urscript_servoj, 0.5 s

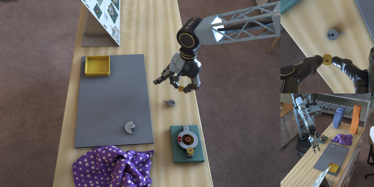R joints 28 51 24 79 -22 55 -2, 827 -187 75, -1 1 -100, 100 4 -1, 19, tips 0 -22 175, 30 103 174, 0 20 178, -30 98 176. Torso joints 480. Camera 583 498 952, 33 -51 -80, -83 -56 2
servoj([0.4933, 0.8855, 0.4189, 1.3828, -0.3857, 0.9677, -0.0319])
rq_move(224)
set_thumb([0.000, -0.022, 0.175])
set_index([0.030, 0.103, 0.174])
set_middle([0.000, 0.020, 0.178])
set_ring([-0.030, 0.098, 0.176])
set_torso([0.480])

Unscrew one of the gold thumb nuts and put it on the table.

servoj([0.4784, 0.9531, 0.3824, 1.3641, -0.4015, 0.9007, 0.0843])
rq_move(249)
set_thumb([0.000, -0.014, 0.172])
set_index([0.030, 0.108, 0.170])
set_middle([0.000, 0.006, 0.172])
